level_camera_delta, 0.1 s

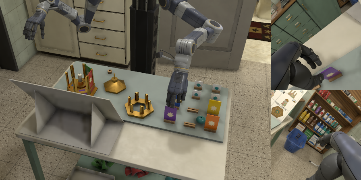R -531 809 1459, -11 90 -41, -23 -43 -87, 96, tips 15 -12 123, 21 106 124, 4 106 125, -13 107 122, -28 104 102. L 160 843 966, -1 100 0, 29 0 96, 18, tips 15 -30 124, 24 -63 125, 6 -63 125, -10 -40 66, -22 -39 59. Base. Camera 1813, 0 63 78, 100 -1 0

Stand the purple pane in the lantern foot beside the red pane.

R500500500500500500500 L498500500500500500501t500500500i500500500m500500500r500500500l500500501 B500500500
